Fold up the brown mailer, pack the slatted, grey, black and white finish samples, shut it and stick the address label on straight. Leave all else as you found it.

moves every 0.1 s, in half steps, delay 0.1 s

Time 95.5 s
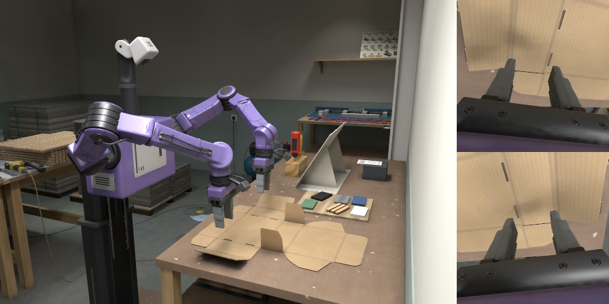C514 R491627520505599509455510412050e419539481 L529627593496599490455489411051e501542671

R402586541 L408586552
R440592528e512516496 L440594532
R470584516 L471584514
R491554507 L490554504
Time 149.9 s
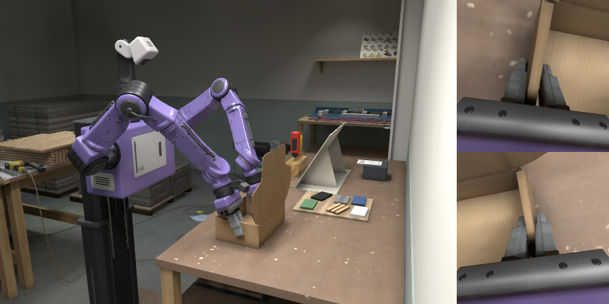C514 R511637522537591481453500412013e436528508 L537644572533593482453500412023e498532635

R503502499500500500497
R503502499502500501500
R502502501505500498500
R502500501510500496500
R504500501516500493500
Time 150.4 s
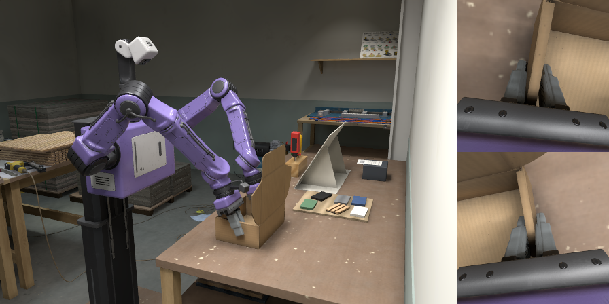C514 R511637522537591482453502412014e436528507 L537644572532593482453499412023e498532635

R504500501519500490500
R504500501521500491500e480502469
R502498501519500490500
R502498501516500493506
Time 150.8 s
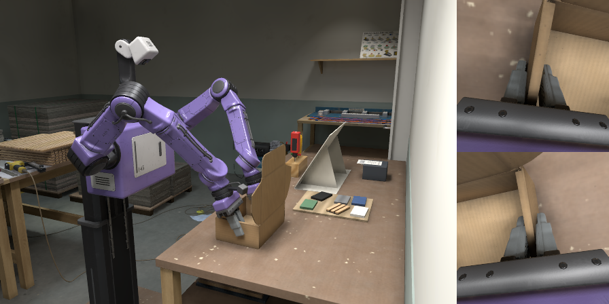C514 R511637522541590490453511412015e434529504 L537644572532593482453499412023e498532635

R502498501513500494506
hold
R503498499508500497506
hold
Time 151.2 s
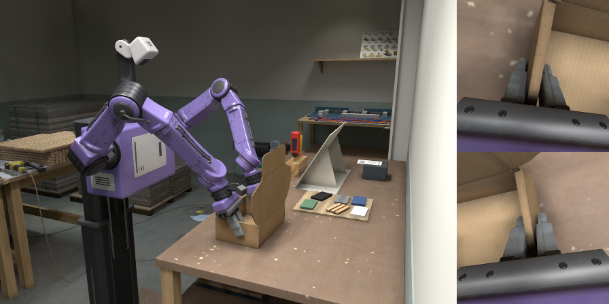C514 R511637522542590492453514413016e433529503 L537644572532593482453499412023e498532635

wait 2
R501500496499500502500
R498502495491500507500
R498504493483502510500
R498504493480502512500
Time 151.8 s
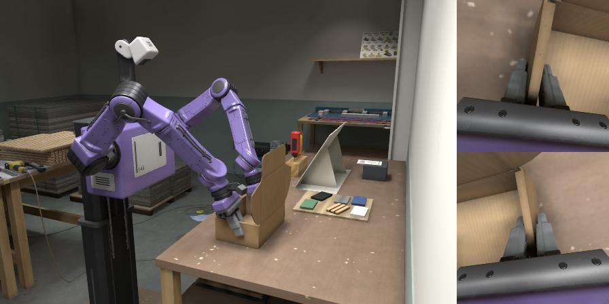C514 R511637522540591488453509412015e435528505 L537644572533593482453500412023e498532635

R498504493486502507506
R500504496492500503500
R501504498497500501500
hold
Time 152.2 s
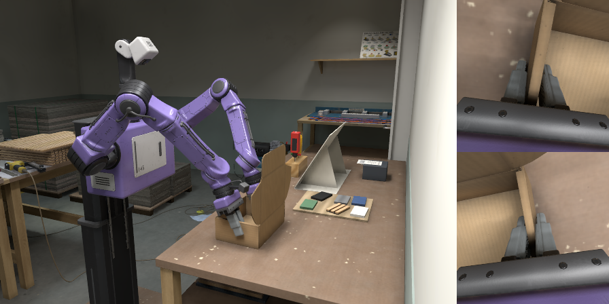C514 R510637522536591481452501412014e436528508 L537644572532593482453499412023e498532635

R501504498
hold
hold
R501504498500500500510
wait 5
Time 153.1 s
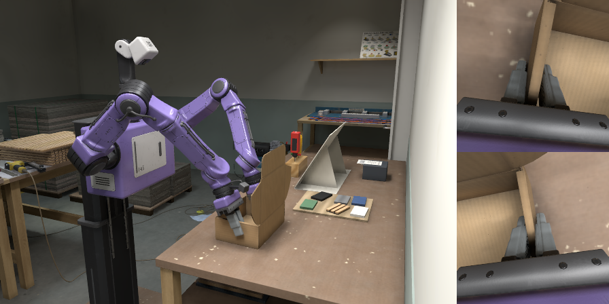C514 R510637521536591480452500412021e436528509 L537644572532593482453499412023e498532635

hold
hold
L509508499
R503498499 L509502499
R503496499 L509498499
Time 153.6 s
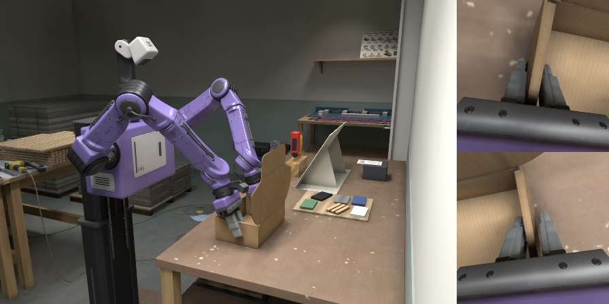C514 R510637521536591480452500412023e436528509 L537644572533593482452500412023e497532635

L509498499
hold
hold
hold
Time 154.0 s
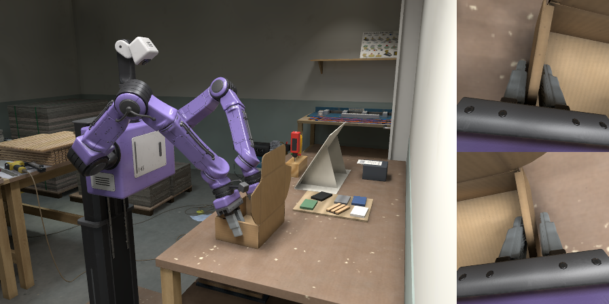C514 R510637521537591481452500412023e436527508 L537643572535592482453500412023e497531634

R501520503499500502500 L508504501502502494507e490494481
R501536503 L511508504507502492500
R501544503 L513514510513502488500
R502538501 L513520510515500489500
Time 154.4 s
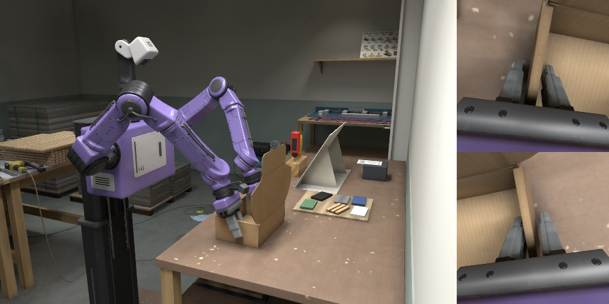C514 R510640522536591480452500412023e438530509 L538643573537591484452504412030e495530631

R503530499 L512526509515500489500
R504524500 L513530510513500490500
R504522500 L512532507
R504522500
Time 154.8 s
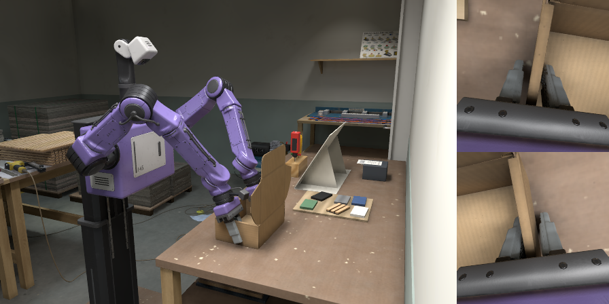C514 R510643522535592481452500412023e440531509 L538644574540591493453515413030e494530627

hold
L512528498497506490500
R506514496 L509520493492512493500
R509508495 L508512486485514494500
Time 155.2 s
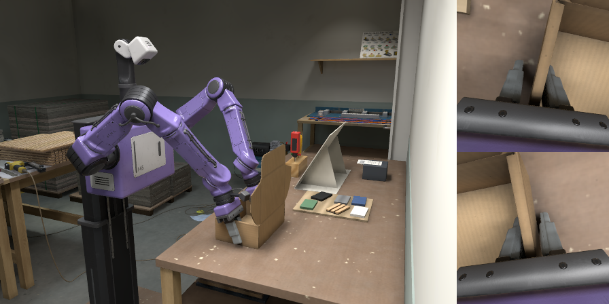C514 R510644522533593482453500412023e440532508 L538644575538592494457512410030e495531628

R509500495 L506502485482514497500
R508494497 L506494485483512495494
R508490497496502494500 L507490488485508494500
R506490496 L509490493
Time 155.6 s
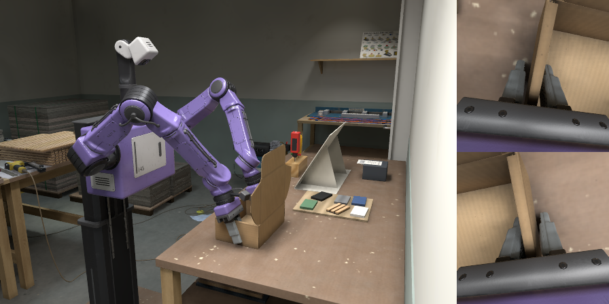C514 R510643522534592482452500412023e439531508 L537643572534593484452502412024e496531634

hold
L505496498
hold
R500500500
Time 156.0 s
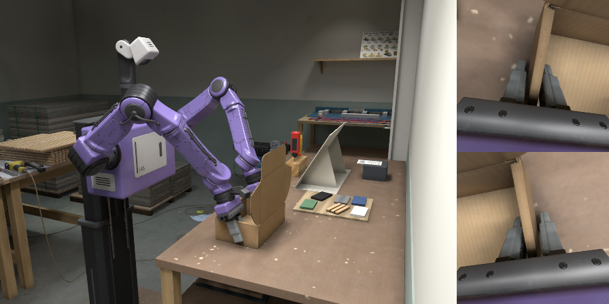C514 R510642522535592481452500412023e439530509 L538642572536591480452500412024e496530634

hold
hold
hold
R497500501 L499500502
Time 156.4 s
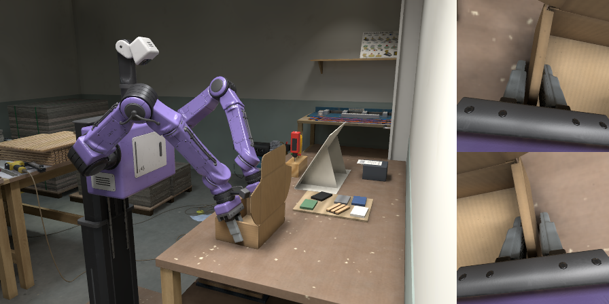C514 R511642522535591480452500412023e439530509 L538642572536591480452500412024e496530634

hold
hold
hold
hold
R500468500500500500517 L498468499500500500517
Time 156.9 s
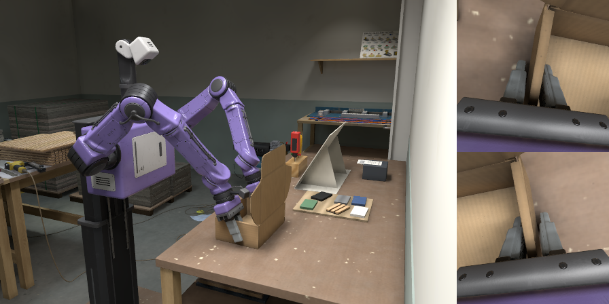C514 R510642522535591480452500412023e439530509 L538642572536591480452500412024e496530635

R500432500 L498432499
R500398500e447456488 L498396499
R494382498500496500493e438454482 L500384506500498500531
R482378484499478504500 L522388532500482506500
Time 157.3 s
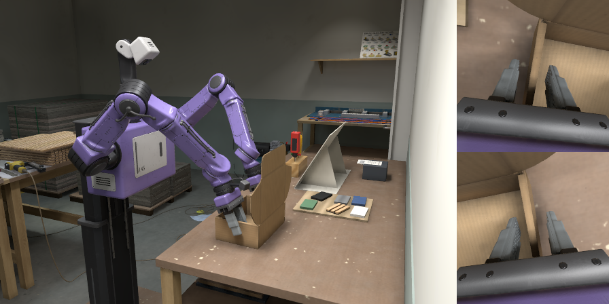C514 R510630521536591480452500412038e431524507 L538630572536591480452500412056e492524643

R468382466497456507500 L549404562497462512500
R451396444497432514500 L575430592495442517500
R436406427496414516500 L589450613494432521500e499506556
R427412419495402517500 L595462624495426524500e506514545
